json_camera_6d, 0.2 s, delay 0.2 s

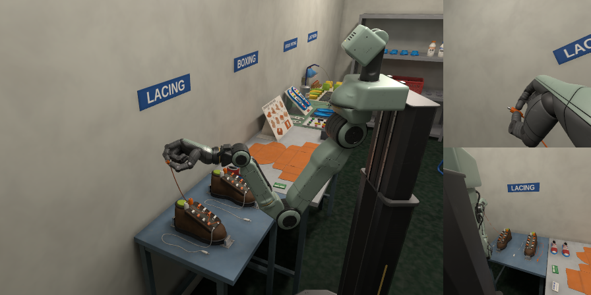R -188 57 1074, -76 53 -36, -64 -67 38, 0, tips 24 43 129, 25 68 130, 8 54 75, -14 52 67. Base. Camera 1002, -1 -90 -43
{"arm": {"position": [-0.188, 0.057, 1.074], "rotation": [0.041, -0.522, -0.852, -0.644, -0.666, 0.377], "gripper": 0.000, "thumb": [0.024, 0.043, 0.129], "index": [0.025, 0.068, 0.130], "middle": [0.008, 0.054, 0.075], "ring": [-0.014, 0.052, 0.067]}, "base": [0.000, 0.000, 0.000]}

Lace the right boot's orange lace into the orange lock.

{"arm": {"position": [-0.231, 0.147, 1.055], "rotation": [-0.044, -0.459, -0.887, -0.716, -0.605, 0.349], "gripper": 0.000, "thumb": [0.024, 0.052, 0.126], "index": [0.027, 0.057, 0.124], "middle": [0.008, 0.054, 0.075], "ring": [-0.014, 0.052, 0.067]}, "base": [0.000, 0.000, 0.000]}
